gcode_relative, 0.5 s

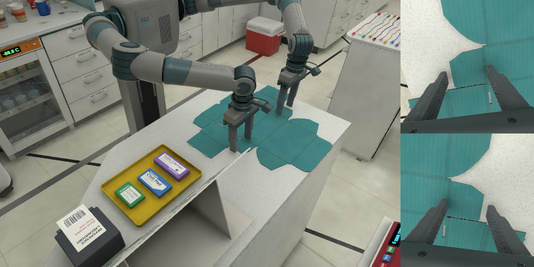R 752 -101 22, 0 7 -100, 7 -100 -7, 70. L 731 180 21, 0 -7 -100, 7 -100 7, 70. Base. Camera 1212 -675 718, -57 48 -67, 66 75 -2

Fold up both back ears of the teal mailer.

T1 G91 G1 X-0.7 Y10.1 Z-0.7
T2 G91 G1 X0.2 Y-10.9 Z-1.1
